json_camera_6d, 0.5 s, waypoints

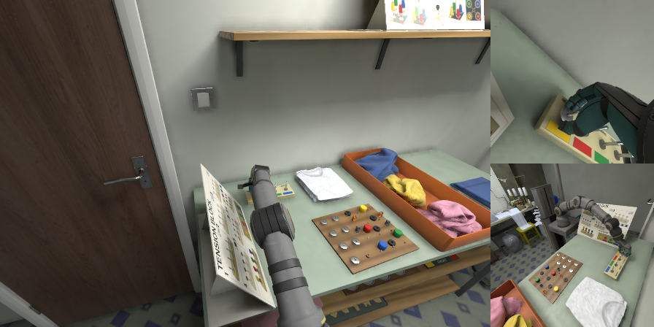R 34 136 951, 0 83 56, -10 -56 82, 24, tips 12 20 105, 20 56 105, 5 57 105. Base. Camera 1483, 0 -83 -56
{"arm": {"position": [0.034, 0.136, 0.951], "rotation": [-0.995, 0.056, -0.080, -0.097, -0.558, 0.824], "gripper": 0.024, "thumb": [0.012, 0.020, 0.105], "index": [0.020, 0.056, 0.105], "middle": [0.005, 0.057, 0.105]}, "base": [0.000, 0.000, 0.000]}

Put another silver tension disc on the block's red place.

{"arm": {"position": [0.055, 0.085, 0.900], "rotation": [-0.999, 0.030, -0.040, -0.049, -0.561, 0.827], "gripper": 0.036, "thumb": [0.013, 0.015, 0.105], "index": [0.021, 0.064, 0.105], "middle": [0.005, 0.064, 0.105]}, "base": [0.000, 0.000, 0.000]}
